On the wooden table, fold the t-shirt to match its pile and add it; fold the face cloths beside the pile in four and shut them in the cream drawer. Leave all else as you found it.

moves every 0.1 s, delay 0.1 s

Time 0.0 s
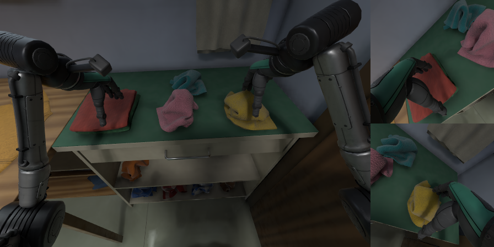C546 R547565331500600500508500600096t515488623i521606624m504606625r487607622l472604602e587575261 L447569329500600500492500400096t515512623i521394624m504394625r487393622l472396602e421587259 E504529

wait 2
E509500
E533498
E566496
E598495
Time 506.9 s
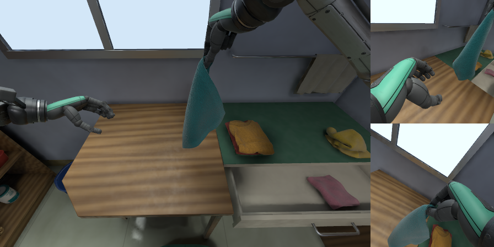C545 R516538343478596518489480597000t516538625i516554626m506545563r490543556l478542551e598542286 L438580329571569489468518407051t515486624i521421625m504420625r487420622l472419610e374537233 E500541

hold
hold
hold
hold
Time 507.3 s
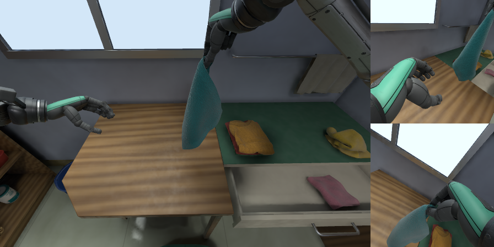C545 R516538343478596518489480597000t516538625i516554626m506545563r490543556l478542551e598542286 L438580329571569489468518407051t515486624i521421625m504420625r487420622l472419609e374537233 E500541

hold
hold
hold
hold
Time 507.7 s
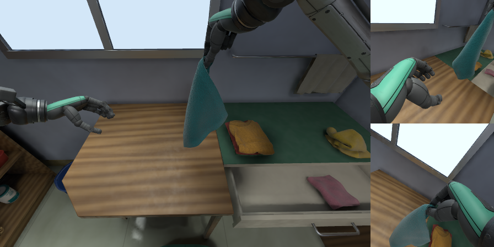C545 R516538343478596518489480597000t516538625i516554626m506545563r490543556l478542551e598542286 L438580329571569489468518407051t515486624i521421625m504420625r487420622l472419610e374537233 E500541

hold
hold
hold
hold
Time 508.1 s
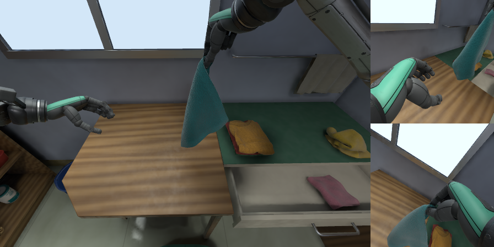C545 R516538343478596518489480597000t516538625i516554626m506545563r490543556l478542551e598542286 L438580329571569489468518407051t515486624i521421625m504420625r487420622l472419609e374537233 E500541

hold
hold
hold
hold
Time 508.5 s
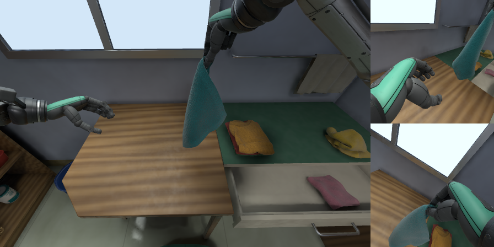C545 R516538343477596518489480597000t516538625i516554626m506545563r490543556l478542551e598542286 L438580329571569489468518407051t515486624i521421625m504420625r487420622l472419609e374537233 E500541

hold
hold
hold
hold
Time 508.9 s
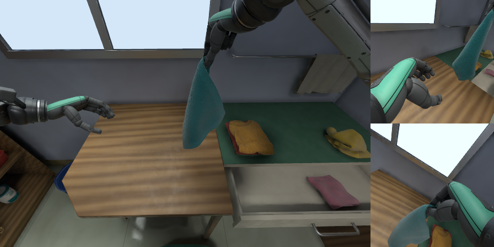C545 R516538343478596518489480597000t516538625i516554626m506545563r490543556l478542551e598542286 L438580329571569489468518407051t515486624i521421625m504420625r487420622l472419610e374537233 E500541

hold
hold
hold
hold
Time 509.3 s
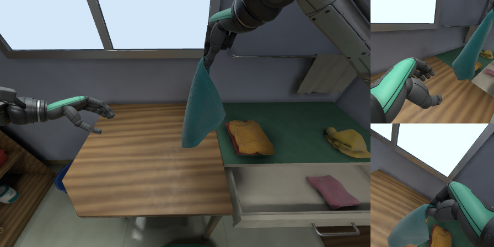C545 R516538343478596518489480597000t516538625i516554626m506545563r490543556l478542551e598542286 L438580329571569489468518407051t515486624i521421625m504420625r487420622l472419609e374537233 E500541

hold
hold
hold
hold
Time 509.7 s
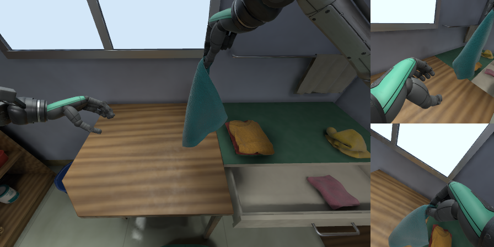C545 R516538343478596518489480597000t516538625i516554626m506545563r490543556l478542551e598542286 L438580329571569489468518407051t515486624i521421625m504420625r487420622l472419610e374537233 E500541

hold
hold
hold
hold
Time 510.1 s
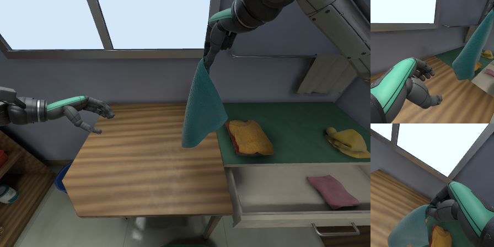C545 R516538343478596518489480597000t516538625i516554626m506545563r490543556l478542551e598542286 L438580329571569489468518407051t515486624i521421625m504420625r487420622l472419609e374537233 E500541

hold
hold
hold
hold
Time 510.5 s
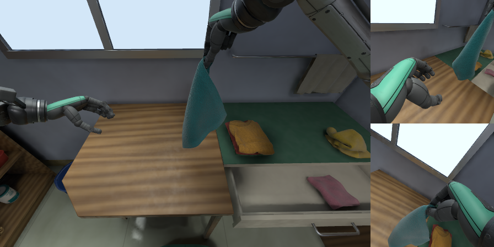C545 R516538343478596518489480597000t516538625i516554626m506545563r490543556l478542551e598542286 L438580329571569489468518407051t515486624i521421625m504420625r487420622l472419609e374537233 E500541

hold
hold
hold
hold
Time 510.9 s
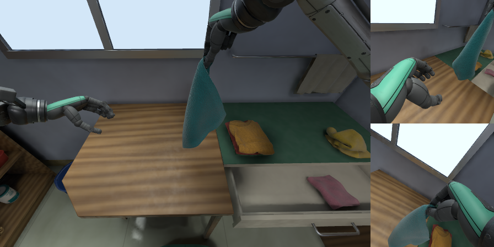C545 R516538343478596518489480597000t516538625i516554626m506545563r490543556l478542551e598542286 L438580329571569489468518407051t515486624i521421625m504420625r487420622l472419610e374537233 E500541

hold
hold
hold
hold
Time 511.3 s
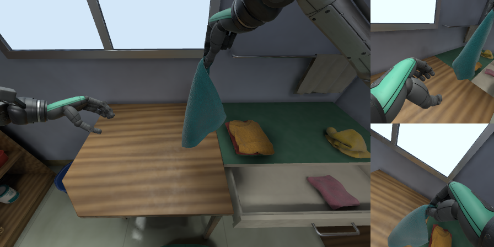C545 R516538343478596518489480597000t516538625i516554626m506545563r490543556l478542551e598542286 L438580329571569489468518407051t515486624i521421625m504420625r487420622l472419609e374537233 E500541

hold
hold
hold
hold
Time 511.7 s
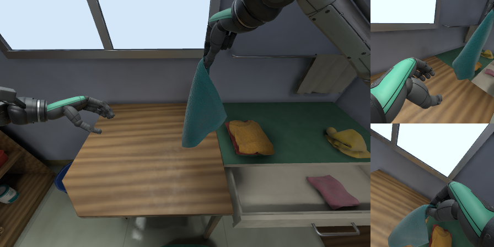C545 R516538343478596518489480597000t516538625i516554626m506545563r490543556l478542551e598542286 L438580329571569489468518407051t515486624i521421625m504420625r487420622l472419609e374537233 E500541

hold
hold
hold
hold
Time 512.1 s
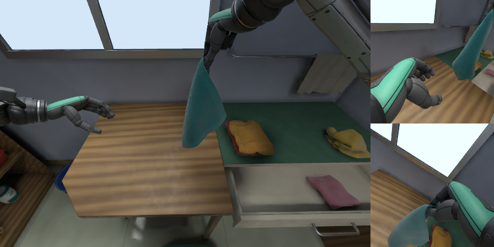C545 R516538343477596518489480597000t516538625i516554626m506545563r490543556l478542551e598542286 L438580329571569489468518407051t515486624i521421625m504420625r487420622l472419609e374537233 E500541

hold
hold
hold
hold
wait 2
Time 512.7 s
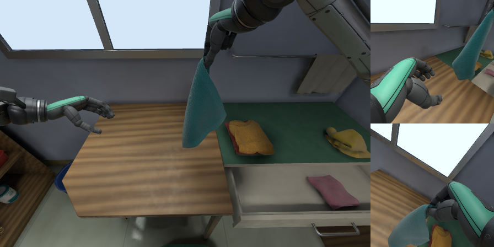C545 R516538343478596518489480597000t516538625i516554626m506545563r490543556l478542551e598542286 L438580329571569489468518407051t515486624i521421625m504420625r487420622l472419609e374537233 E500541

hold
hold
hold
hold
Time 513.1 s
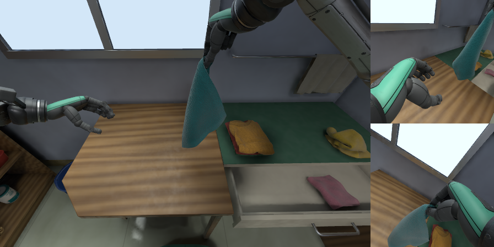C545 R516538343478596518489480597000t516538625i516554626m506545563r490543556l478542551e598542286 L438580329571569489468518407051t515486624i521421625m504420625r487420622l472419610e374537233 E500541

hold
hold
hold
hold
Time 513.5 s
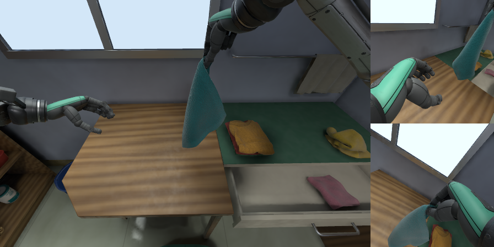C545 R516538343478596518489480597000t516538625i516554626m506545563r490543556l478542551e598542286 L438580329571569489468518407051t515486624i521421625m504420625r487420622l472419609e374537233 E500541

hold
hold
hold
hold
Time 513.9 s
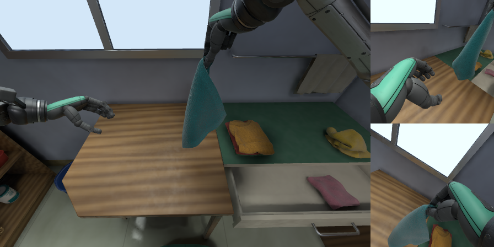C545 R516538343478596518489480597000t516538625i516554626m506545563r490543556l478542551e598542286 L438580329571569489468518407051t515486624i521421625m504420625r487420622l472419609e374537233 E500541

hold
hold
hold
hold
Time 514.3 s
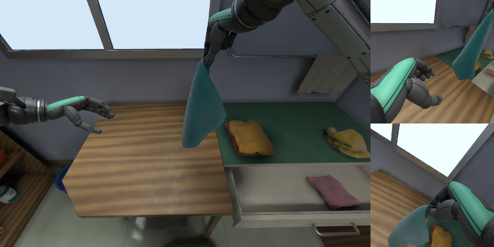C545 R516538343478596518489480597000t516538625i516554626m506545563r490543556l478542551e598542286 L438580329571569489468518407051t515486624i521421625m504420625r487420622l472419609e374537233 E500541

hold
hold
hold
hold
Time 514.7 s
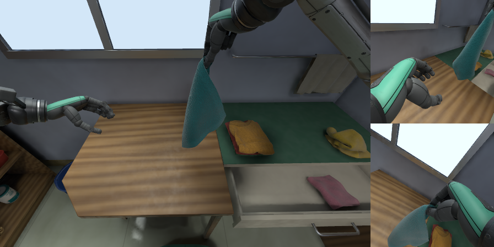C545 R516538343478596518489480597000t516538625i516554626m506545563r490543556l478542551e598542286 L438580329571569489468518407051t515486624i521421625m504420625r487420622l472419609e374537233 E500541

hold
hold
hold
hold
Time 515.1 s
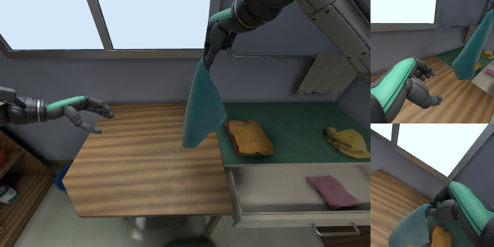C545 R516538343478596518489480597000t516538625i516554626m506545563r490543556l478542551e598542286 L438580329571569489468518407051t515486624i521421625m504420625r487420622l472419609e374537233 E500541

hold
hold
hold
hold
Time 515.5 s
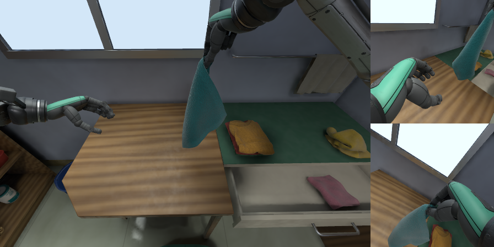C545 R516538343478596518489480597000t516538625i516554626m506545563r490543556l478542551e598542286 L438580329571569489468518407051t515486624i521421625m504420625r487420622l472419609e374537233 E500541

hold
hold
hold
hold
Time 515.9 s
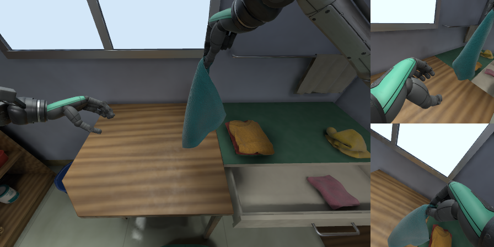C545 R516538343478596518489480597000t516538625i516554626m506545563r490543556l478542551e598542286 L438580329571569489468518407051t515486624i521421625m504420625r487420622l472419609e374537233 E500541

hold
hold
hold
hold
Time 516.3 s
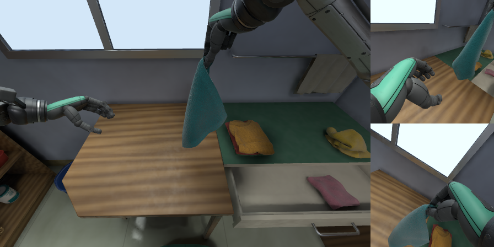C545 R516538343478596518489480597000t516538625i516554626m506545563r490543556l478542551e598542286 L438580329571569489468518407051t515486624i521421625m504420625r487420622l472419609e374537233 E500541

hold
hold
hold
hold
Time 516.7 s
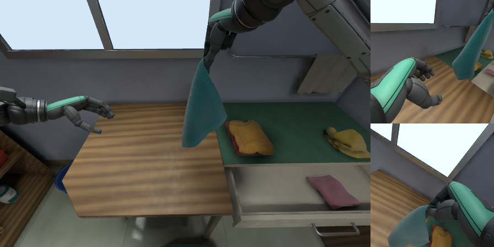C545 R516538343478596518489480597000t516538625i516554626m506545563r490543556l478542551e598542286 L438580329571569489468518407051t515486624i521421625m504420625r487420622l472419609e374537233 E500541

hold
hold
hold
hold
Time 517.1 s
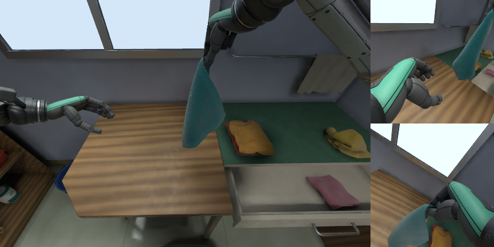C545 R516538343478596518489480597000t516538625i516554626m506545563r490543556l478542551e598542286 L438580329571569489468518407051t515486624i521421625m504420625r487420622l472419609e374537233 E500541

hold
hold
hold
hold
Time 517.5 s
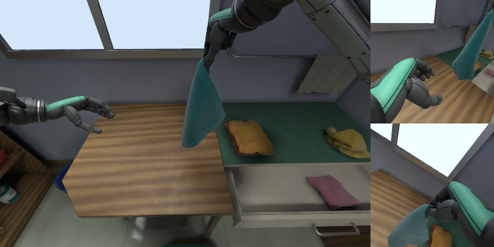C545 R516538343478596518489480597000t516538625i516554626m506545563r490543556l478542551e598542286 L438580329571569489468518407051t515486624i521421625m504420625r487420622l472419610e374537233 E500541

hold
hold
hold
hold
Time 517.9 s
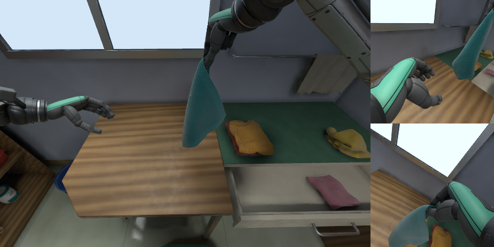C545 R516538343478596518489480597000t516538625i516554626m506545563r490543556l478542551e598542286 L438580329571569489468518407051t515486624i521421625m504420625r487420622l472419610e374537233 E500541

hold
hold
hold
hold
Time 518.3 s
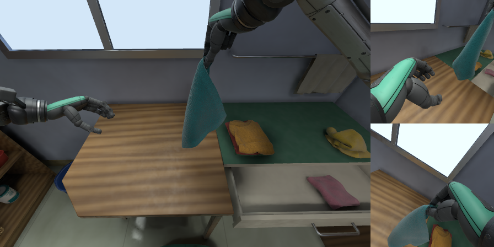C545 R516538343478596518489480597000t516538625i516554626m506545563r490543556l478542551e598542286 L438580329571569489468518407051t515486624i521421625m504420625r487420622l472419609e374537233 E500541

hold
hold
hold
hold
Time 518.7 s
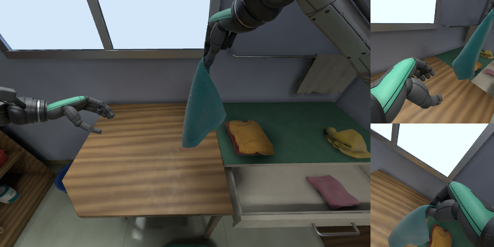C545 R516538343478596518489480597000t516538625i516554626m506545563r490543556l478542551e598542286 L438580329571569489468518407051t515486624i521421625m504420625r487420622l472419609e374537233 E500541

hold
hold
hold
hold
